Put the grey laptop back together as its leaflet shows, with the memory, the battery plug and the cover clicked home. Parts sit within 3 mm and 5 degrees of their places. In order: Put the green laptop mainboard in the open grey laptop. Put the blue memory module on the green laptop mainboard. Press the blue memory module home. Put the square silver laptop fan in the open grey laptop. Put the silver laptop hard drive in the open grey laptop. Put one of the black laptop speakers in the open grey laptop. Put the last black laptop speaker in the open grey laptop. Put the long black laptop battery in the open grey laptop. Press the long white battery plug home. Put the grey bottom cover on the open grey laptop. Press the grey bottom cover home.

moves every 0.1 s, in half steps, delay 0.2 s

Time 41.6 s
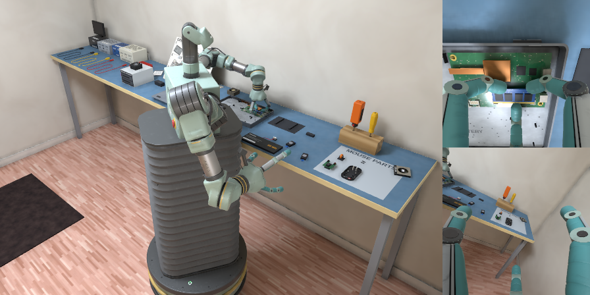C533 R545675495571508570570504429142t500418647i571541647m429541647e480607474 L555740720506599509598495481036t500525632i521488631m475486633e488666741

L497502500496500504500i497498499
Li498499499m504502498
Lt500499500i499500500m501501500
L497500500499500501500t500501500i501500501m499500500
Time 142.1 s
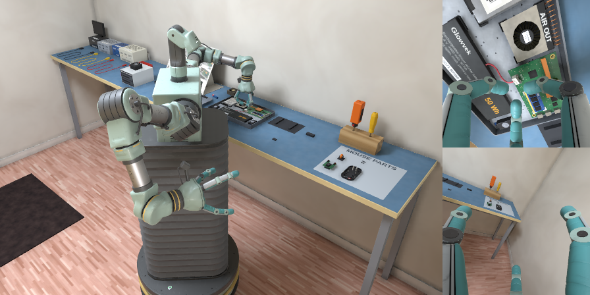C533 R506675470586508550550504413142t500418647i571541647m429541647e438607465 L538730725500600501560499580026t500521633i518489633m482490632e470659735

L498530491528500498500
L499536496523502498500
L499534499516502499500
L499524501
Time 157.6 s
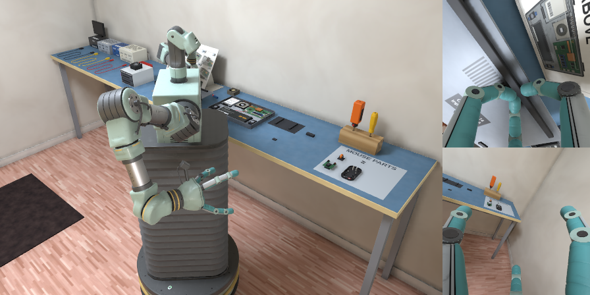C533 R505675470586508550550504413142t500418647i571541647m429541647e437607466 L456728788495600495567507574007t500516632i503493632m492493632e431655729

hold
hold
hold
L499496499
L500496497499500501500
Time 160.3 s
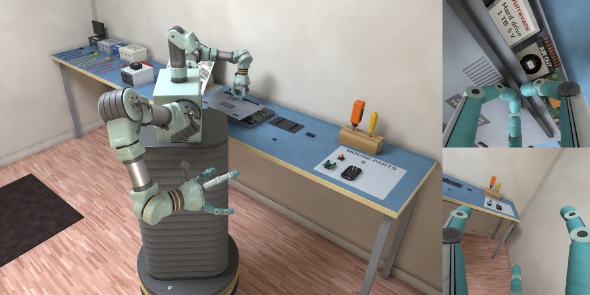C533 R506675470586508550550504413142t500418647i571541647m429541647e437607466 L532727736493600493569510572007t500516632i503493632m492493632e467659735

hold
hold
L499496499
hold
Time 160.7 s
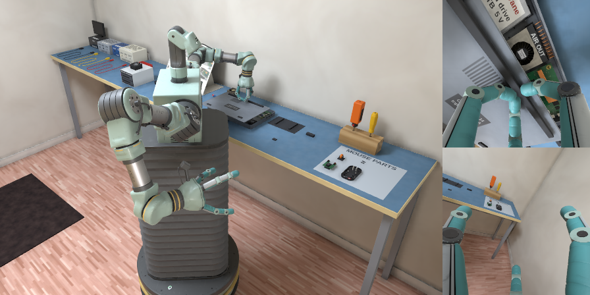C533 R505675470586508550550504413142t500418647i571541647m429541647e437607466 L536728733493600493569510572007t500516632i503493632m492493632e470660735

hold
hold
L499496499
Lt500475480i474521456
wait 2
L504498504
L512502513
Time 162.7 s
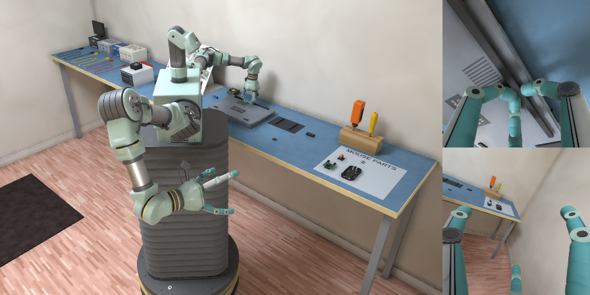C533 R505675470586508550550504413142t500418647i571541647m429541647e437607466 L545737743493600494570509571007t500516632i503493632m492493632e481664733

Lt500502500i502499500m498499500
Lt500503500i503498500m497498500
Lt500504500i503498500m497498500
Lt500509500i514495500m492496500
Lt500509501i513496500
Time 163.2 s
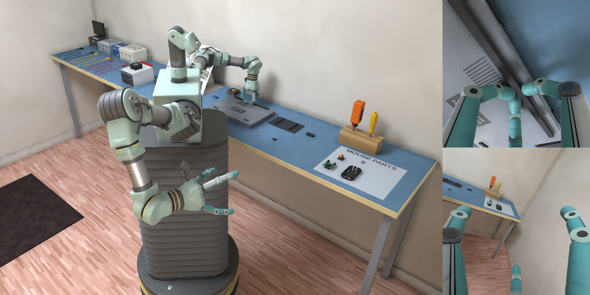C533 R505675469586508550550504413142t500418647i571541647m429541647e437607466 L545737743493600494570509571011t500518632i505492633m490492632e481664733

Lt500508501i510498500m494498501
hold
hold
Lt500502502
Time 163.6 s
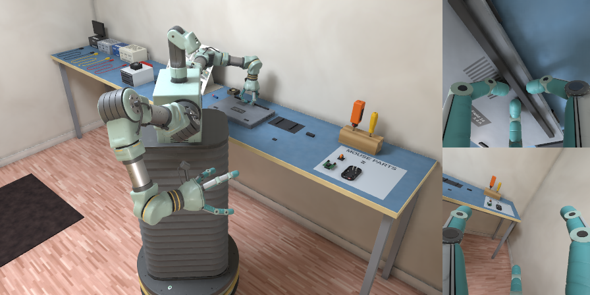C533 R505675470586508550550504413142t500418647i571541647m429541647e437607466 L545737743493600494570509571029t500526631i517488632m483489632e481664733

Lt500501502m499500500
Lt500500502
Lt500500502
L499496499t500500502
L499490499t500499502
L497480497t500499501
L496470496
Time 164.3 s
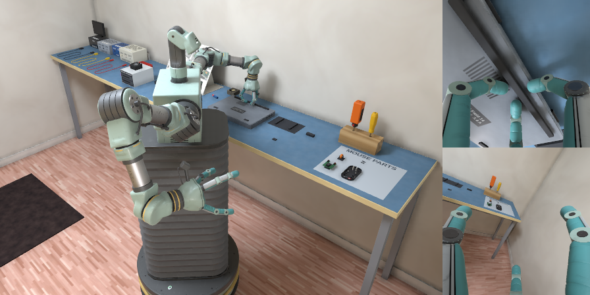C533 R505675470586508550550504413142t500418647i571541647m429541647e437607466 L545737743494600494570509571031t500527633i518488633m481489633e481664733

L488466487503500497500t500497499
L477468475506500495500t500494499i497503500m504502500
L461480457509500492500t500493499i496503500m504503500
L449490444508500490500i496503500m504503500
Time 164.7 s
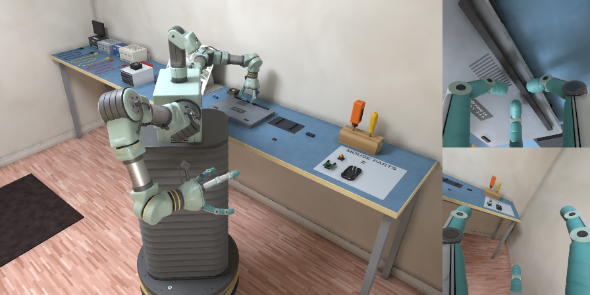C533 R506675470586508550550504413142t500418647i571541647m429541647e437607466 L545733742494600494570509571030t500525634i518488633m481489633e480663734

L444502435506500492500t500496500i496503500m504503500
L445508437503500494500t500496500i496503500m504503500
L454512447t500496500i496503500m505503500
L466510463t500495500i495502500m505502500
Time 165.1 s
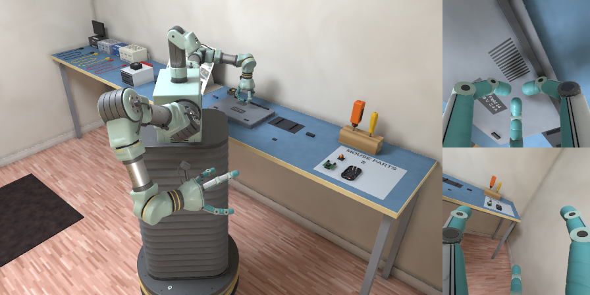C533 R505675470586508550550504413142t500418647i571541647m429541647e437607466 L537731734499600499570501572019t500518633i514492633m485492633e469660735

L482506481500500500500t500495500i495502500m505502500
Lt500495500i495502500m505503500
Lt500495500i495503500m505503500
Lt500495500
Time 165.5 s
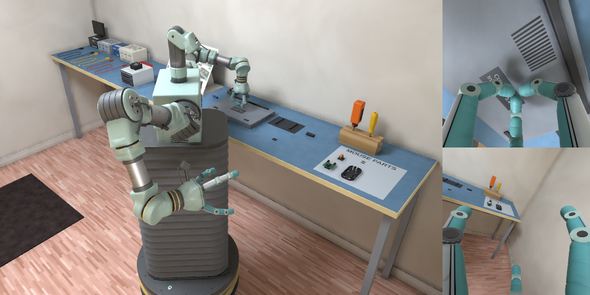C533 R505675469586508550550504413142t500418647i571541647m429541647e437607466 L531733726500600500570500572007t500513633i509495633m491494633e463658735

Lt500495499m503502499
Lt500497498i496502497m504502497
L499502499t500497497i495503496m506503496
L499508499
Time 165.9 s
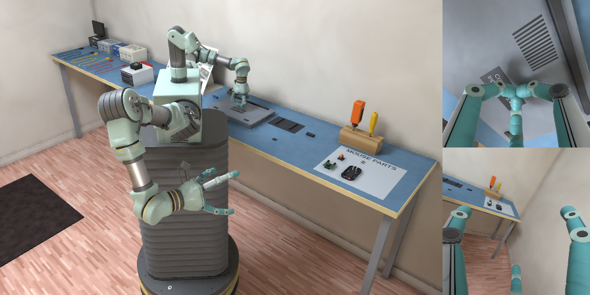C533 R506675470586508550550504413142t500418647i571541647m429541647e437607466 L531733726500600500570500572000t500508634i507496634m493496634e463658735

L499518499t500497498
L497524500
L499528501
L497530500
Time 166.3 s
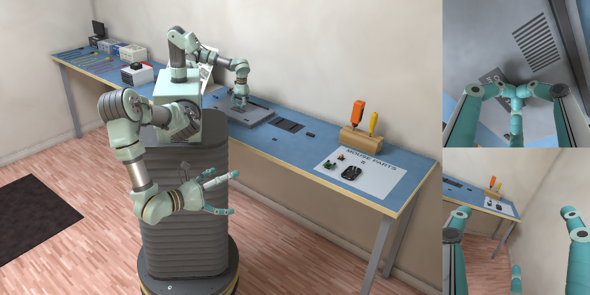C533 R506675470586508550550504413142t500418647i571541647m429541647e437607466 L531735726500600500570500572000t500508633i507497634m493497634e463658735

L497530500
L497538500
L499542501t500494497i489505494m510505494
L500542503t500485490i478511483m520511483
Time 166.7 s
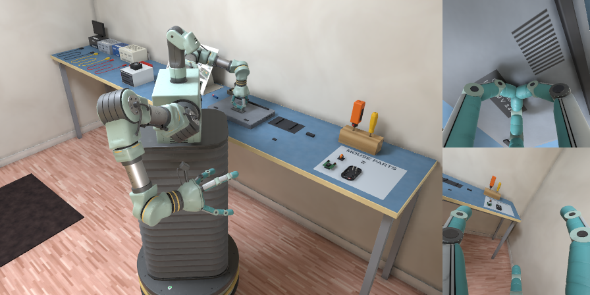C533 R505675469586508550550504413142t500418647i571541647m429541647e438607466 L531738726501600501570499572000t500507632i507497632m494498632e464659735

Lt500479483i471515470m528515470
Lt500478482i471516469m528516469
L497530503
L496518504
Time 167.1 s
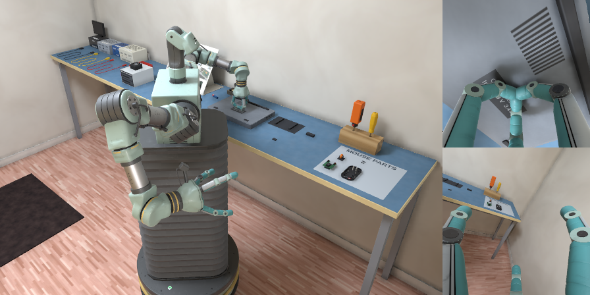C533 R505675469586507550550504413142t500418647i571541647m429541647e437607466 L531738726501600500570499572000t500506630i506497630m495497630e465659735

L496500504
L496480504
L497470503m528516467
L497464500t500479480i472516466
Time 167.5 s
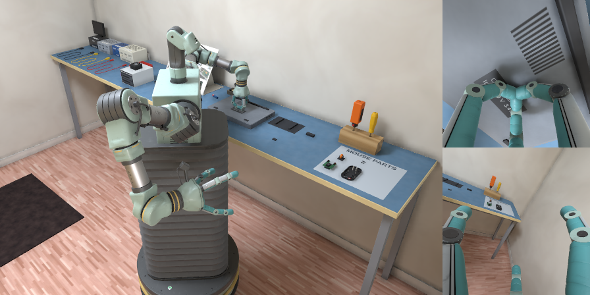C533 R505675469586508550550504413142t500418647i571541647m429541647e437607466 L531738726500600500570500572000t500506631i505497632m495497632e464659735

L497474497
L496484498
hold
hold
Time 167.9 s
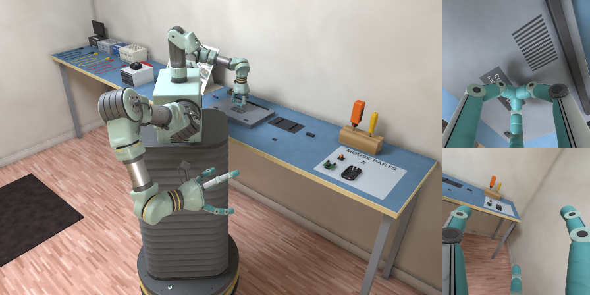C533 R505675470586508550550504413142t500418647i571541647m429541647e437607466 L531733726500600500570500572000t500506632i505497632m495497632e463658735

Lt500480481i473515468m527515468
Lt500484485i477512475m524513475
L499498499t500487489i481510481m520510481
L499492499503500497500t500491491i484508484m516508484
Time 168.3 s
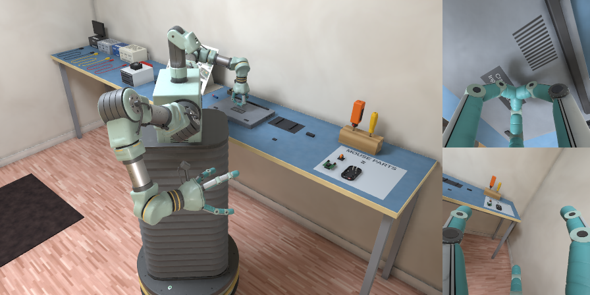C533 R506675470586508550550504413142t500418647i571541647m429541647e437607466 L531733726500600500570500572000t500506632i505497632m495497632e463658735

L499480499506500495500t500504496i498499493m502499493
L499456499512500489500t500519500i515490499m485490499e476496500
L496428498521500484500t500524503i521486502m479486502e465492500
L494402497526500479500t500519504e455492498
L494384497529500476500t500508501i511494502m489494502
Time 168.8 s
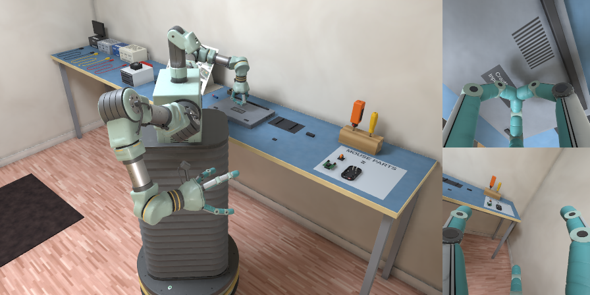C533 R506675470586508550550504413142t500418647i571541647m429541647e437607466 L531730726503600503570496571004t500512629i507495629m492495629e461657735

L496382496529500476500m496498500
L496388496528500477500t500499500i501500500m499500500
L497404497525500480500t500499500m501501500
L496430498519500485500t500499500i499501500
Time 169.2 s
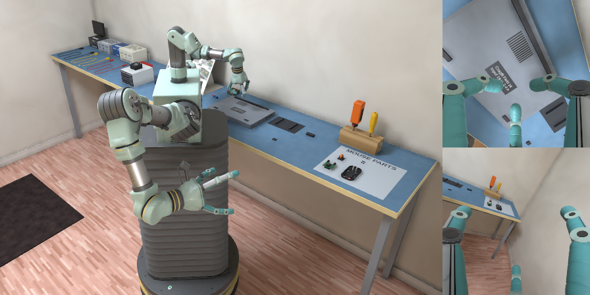C533 R505675470586508550550504413142t500418647i571541647m429541647e437607466 L531712726516597520568475569045t500530633i526484633m474484633e454656735

L497456500513500491500
Lt500499500
Li499501500m501501500
Lt500499500
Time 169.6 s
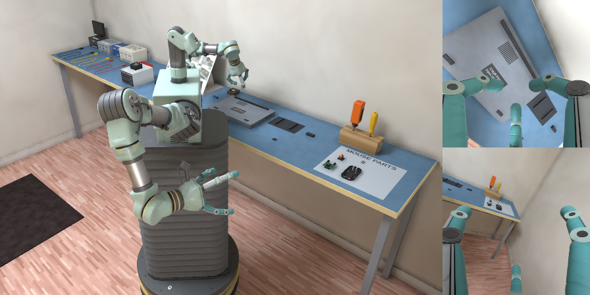C533 R505675469586508550550504413142t500418647i571541647m429541647e437608466 L530698726526591532564459565043t500529633i525485633m475485633e451654734

hold
hold
L499498499
hold
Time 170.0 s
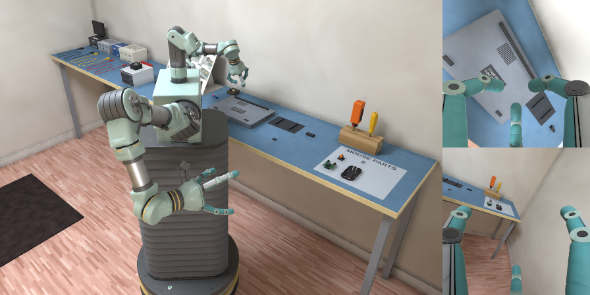C533 R505675470586508550550504413142t500418647i571541647m429541647e437608466 L531697726526591533564458564041t500528633i524486633m476486633e451654734

hold
hold
hold
hold
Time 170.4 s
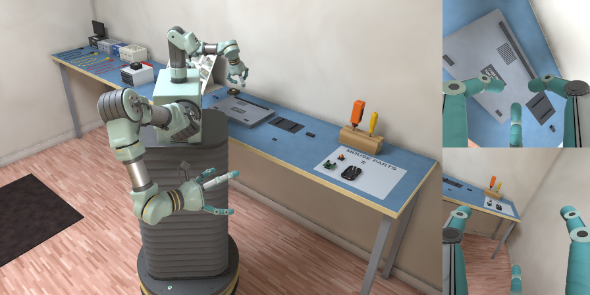C533 R505675470586508550550504413142t500418647i571541647m429541647e437608466 L531698726526591533564458564040t500528633i524486633m476486633e451654734

done
